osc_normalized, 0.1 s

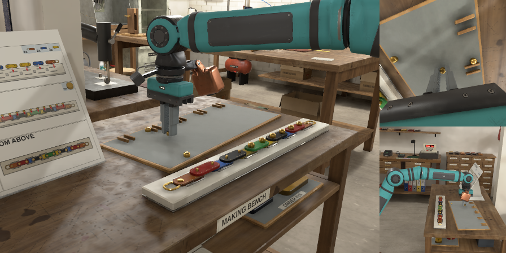R 904 -69 34, 0 0 -100, 95 -32 0, 14. Camera 512 704 333, 38 -87 -32, -91 -41 2

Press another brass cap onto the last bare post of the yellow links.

[-0.101, 0.025, 0.036, 0.000, 0.000, 0.000, 1.00]
